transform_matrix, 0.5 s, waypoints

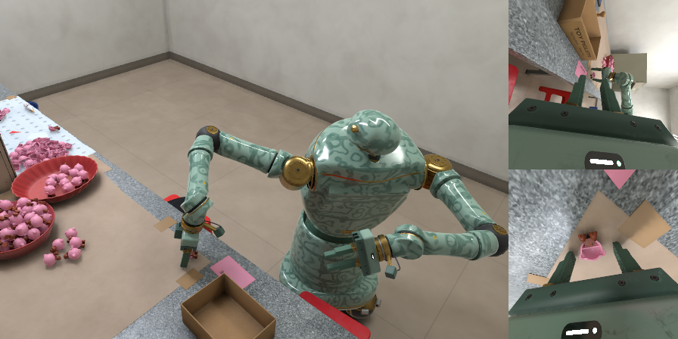R 389 -608 15, 0 -24 -97, 100 3 -1, 70. L 550 -199 150, 2 -96 -29, -30 -29 91, 28. Camera 1239 -470 945, -81 7 -58, 6 100 3
right matrix: -0.030 1.000 -0.004 0.389 0.972 0.028 -0.235 -0.608 -0.235 -0.011 -0.972 0.015; gripper: 0.070
left matrix: 0.952 -0.305 0.024 0.550 -0.068 -0.286 -0.956 -0.199 0.298 0.909 -0.293 0.150; gripper: 0.028

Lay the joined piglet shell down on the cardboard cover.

right matrix: -0.030 1.000 -0.003 0.388 0.971 0.028 -0.238 -0.605 -0.237 -0.010 -0.971 0.030
left matrix: 0.953 -0.302 0.032 0.550 -0.061 -0.294 -0.954 -0.199 0.298 0.907 -0.299 0.151
